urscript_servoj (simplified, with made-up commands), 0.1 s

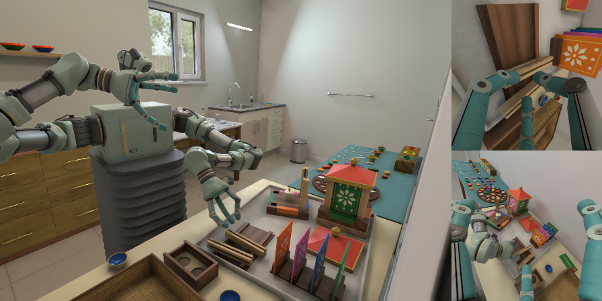R joints 97 44 -45 136 -122 76 -50, 403 -34 464, 53 80 -28, 77 -60 -23, 142, tips 0 -82 147, 71 41 147, -71 41 147. L joints 66 27 -79 128 79 -139 -6, 517 104 79, 70 9 -71, 55 57 61, 32, tips 0 19 147, 16 -10 147, -30 -17 146. Torso joints 325. Base. Camera 1003 -358 521, -71 63 -30, 66 75 1
right: servoj([1.6913, 0.7718, -0.7880, 2.3747, -2.1222, 1.3269, -0.8685])
right: rq_move(0)
right: set_thumb([0.000, -0.082, 0.147])
right: set_index([0.071, 0.041, 0.147])
right: set_middle([-0.071, 0.041, 0.147])
left: servoj([1.1494, 0.4797, -1.3800, 2.2357, 1.3798, -2.4251, -0.1099])
left: rq_move(197)
left: set_thumb([0.000, 0.019, 0.147])
left: set_index([0.016, -0.010, 0.147])
left: set_middle([-0.030, -0.017, 0.146])
set_torso([0.325])
set_base([0.000, 0.000, 0.0000])

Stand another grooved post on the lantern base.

left: servoj([1.0893, 0.4897, -1.3930, 2.2192, 1.2491, -2.3410, -0.1846])
left: set_thumb([0.000, 0.019, 0.146])
set_base([0.000, 0.000, -0.0001])
